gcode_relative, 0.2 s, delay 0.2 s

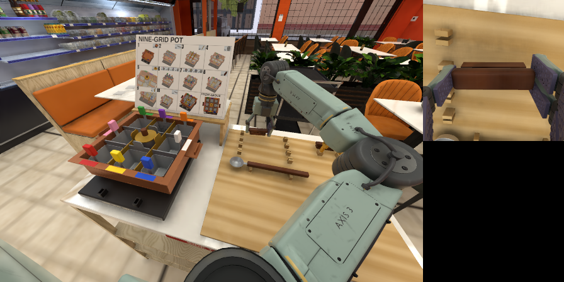R 789 21 964, 0 1 -100, 22 -98 -1, 82. Base. Camera 235 31 1343, 71 27 -65, 36 -93 0

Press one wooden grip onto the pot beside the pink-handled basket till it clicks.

G91 G1 X-16.2 Y19.6 Z40.0 A-0.1 B-1.4 C5.0 S73.2
